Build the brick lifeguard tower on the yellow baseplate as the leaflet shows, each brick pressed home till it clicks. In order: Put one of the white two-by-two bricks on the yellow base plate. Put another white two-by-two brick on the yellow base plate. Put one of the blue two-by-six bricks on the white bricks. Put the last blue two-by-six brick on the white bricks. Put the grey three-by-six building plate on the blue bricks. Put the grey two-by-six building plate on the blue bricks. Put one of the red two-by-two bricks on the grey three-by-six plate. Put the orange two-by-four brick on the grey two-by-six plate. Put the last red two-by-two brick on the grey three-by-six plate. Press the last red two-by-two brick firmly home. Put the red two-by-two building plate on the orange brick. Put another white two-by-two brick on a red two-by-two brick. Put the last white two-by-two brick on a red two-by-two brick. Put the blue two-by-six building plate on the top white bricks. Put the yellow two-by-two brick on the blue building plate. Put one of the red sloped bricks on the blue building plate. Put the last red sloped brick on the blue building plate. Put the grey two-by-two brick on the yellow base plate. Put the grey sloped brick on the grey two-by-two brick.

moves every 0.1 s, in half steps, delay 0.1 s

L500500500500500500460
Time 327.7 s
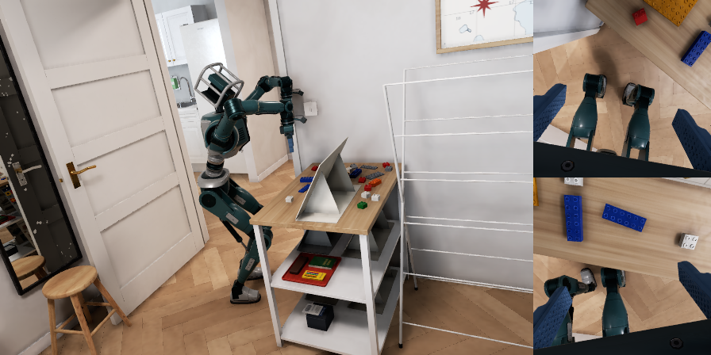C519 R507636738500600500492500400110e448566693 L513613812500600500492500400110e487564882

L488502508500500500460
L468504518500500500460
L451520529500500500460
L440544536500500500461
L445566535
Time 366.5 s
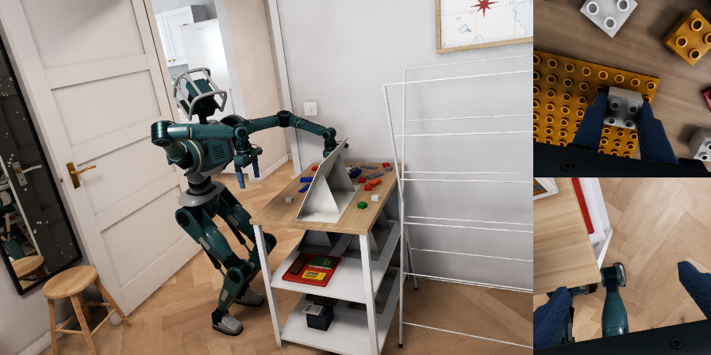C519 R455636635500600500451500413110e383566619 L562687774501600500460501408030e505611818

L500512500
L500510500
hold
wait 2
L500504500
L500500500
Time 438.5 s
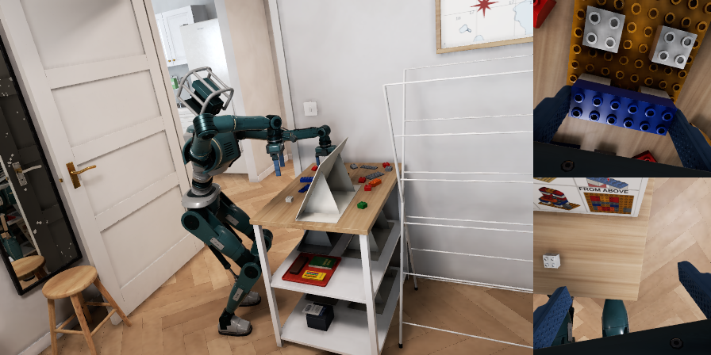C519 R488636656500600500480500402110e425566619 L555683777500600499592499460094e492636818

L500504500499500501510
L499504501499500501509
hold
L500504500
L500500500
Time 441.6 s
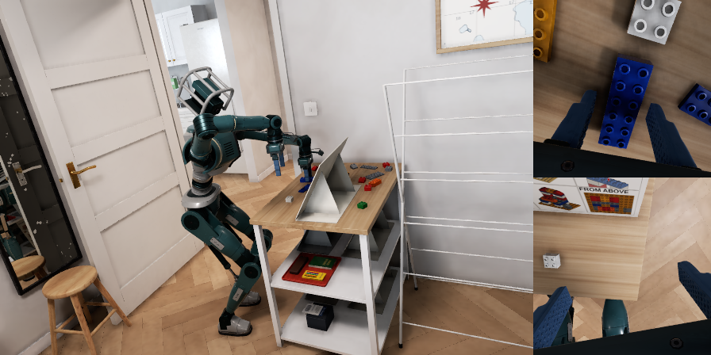C519 R488636656500600500480500402110e425566620 L525689760500600500464500407053e487639825

L500504500
hold
hold
L500500500499500501460
L500500500499500501460
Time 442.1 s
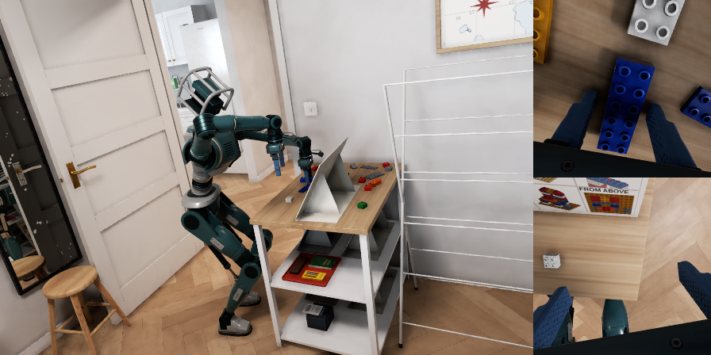C519 R488636656500600500480500402110e425566620 L525690760500600500464500407053e487639825

L500500500500500500460
L500500500500500500460
hold
hold
L500496500
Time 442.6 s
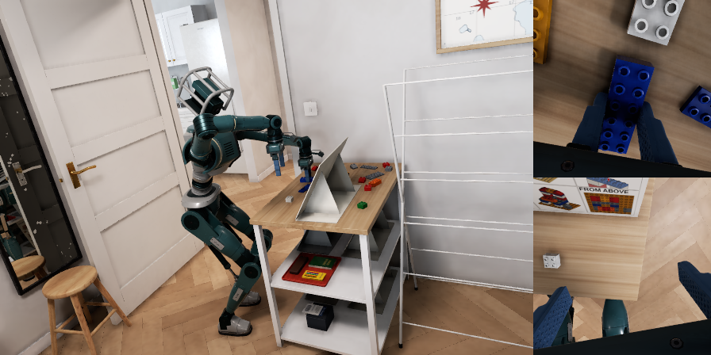C519 R488636656500600500480500402110e425566620 L525690760500600500464500407030e487639825

L503474503
L510450507
L526440522501502499500
L544440539
L559452552500502500500
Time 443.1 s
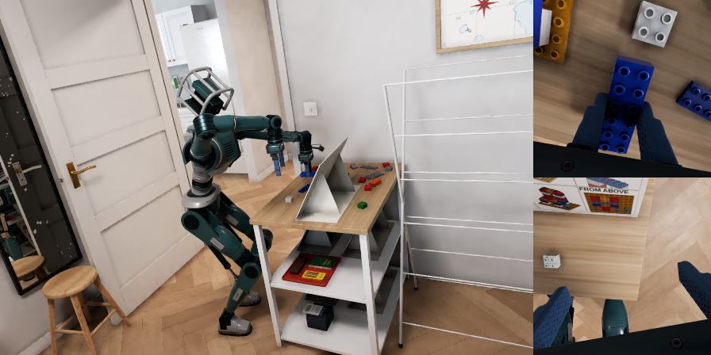C519 R488636656500600500480500402110e425566620 L528681762500600500464500407030e488636826

L565466559
L571480562500502500500
L572490564500504500500
L571502562
L570510561501502499500
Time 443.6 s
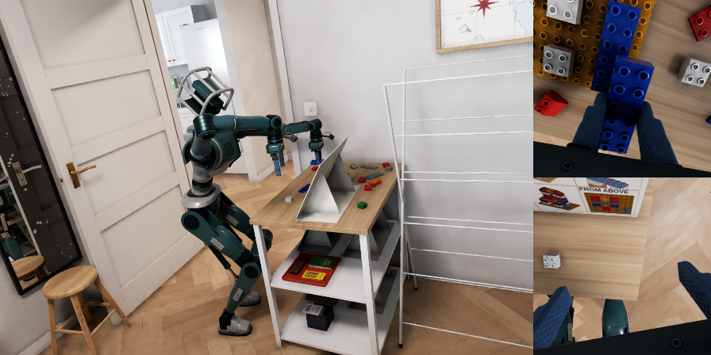C519 R488636656500600500480500402110e425566620 L546672778499600499461499408030e490629827

L562522552
L551528543501502499500
L534534528
L519534515
L508522506
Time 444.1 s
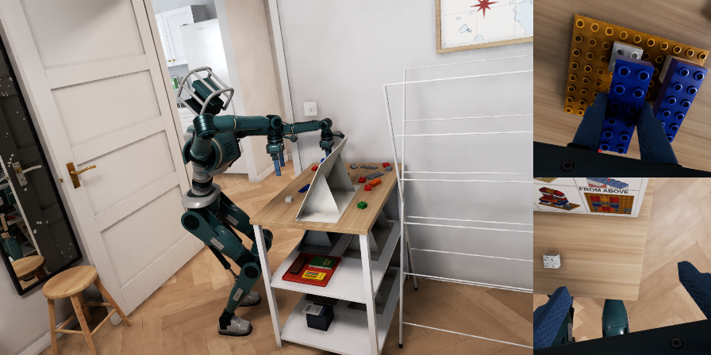C519 R488636656500600500480500402110e425566620 L561678791499600499460499408030e493628822

L501508501
hold
hold
L500502497500502500500
L502502496
L503504497500502500500
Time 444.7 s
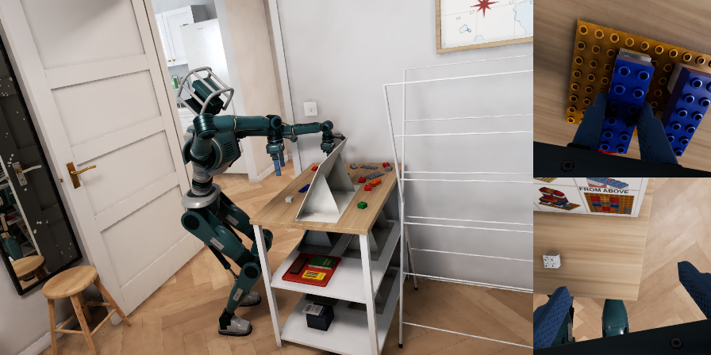C519 R488636656500600500480500402110e425566620 L562681792500600500460500409030e493629822

L501504499
L500506500
L499506501
L499506501
L500508500
